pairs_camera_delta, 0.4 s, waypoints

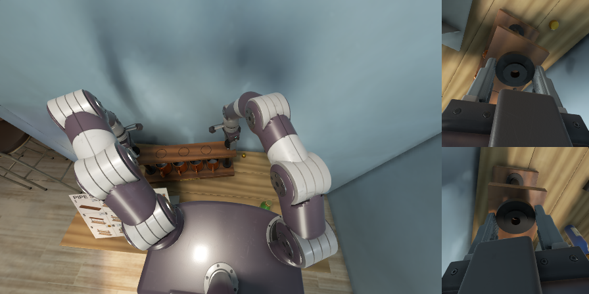R 47 -22 840, 1 54 84, 39 77 -50, 57. L -442 19 811, 0 54 84, -38 -78 50, 57. Base. Camera 970, 0 -54 -84

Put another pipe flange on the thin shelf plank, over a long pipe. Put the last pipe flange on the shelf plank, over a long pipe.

R: position x=-7 y=+11 z=+10 rotation rx=+0.3 ry=-0.4 rz=-0.6 grip=-13 | L: position x=+6 y=+6 z=+11 rotation rx=+0.0 ry=+0.0 rz=+0.4 grip=-13 | base forward=+0 left=+0 turn_left=+0.0
